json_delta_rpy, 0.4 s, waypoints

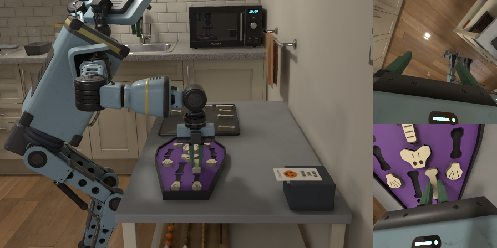R 306 -698 34, 0 0 -100, 95 -31 0, 13. L 377 440 321, 0 0 -100, 0 -100 0, 110. Base. Camera -89 -1840 555, 29 91 -31, 95 -31 -3

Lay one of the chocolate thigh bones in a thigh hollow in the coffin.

{"right": {"position": {"x": 0.1, "y": -0.1, "z": -3.0}, "rotation": {"roll": 0.0, "pitch": -0.2, "yaw": 0.5}, "grip": 0.21}, "left": {"position": {"x": 0.0, "y": 0.1, "z": 0.0}}, "base": {"forward": 0.0, "left": -0.2, "turn_left": 0.0}}
